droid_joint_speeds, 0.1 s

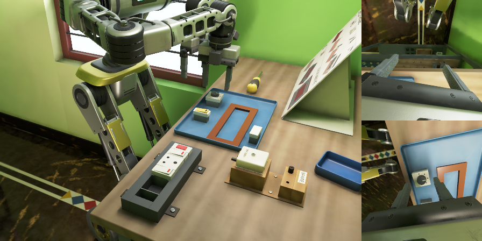R joints 83 19 -81 97 84 -98 151, 422 -29 72, 0 0 -100, 97 26 0, 57. L joints 105 26 -107 130 -86 74 -78, 280 59 56, 0 0 -100, 0 100 0, 110. Torso joints 373. Camera 870 -801 470, -51 69 -51, 79 61 2

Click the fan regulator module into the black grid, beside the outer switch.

[-0.12, 0.01, -0.07, 0.01, -0.13, 0.10, -0.01, 0.48, 0.00, 0.00, 0.00, 0.01, 0.00, 0.00, 0.00, 0.00, 0.000]
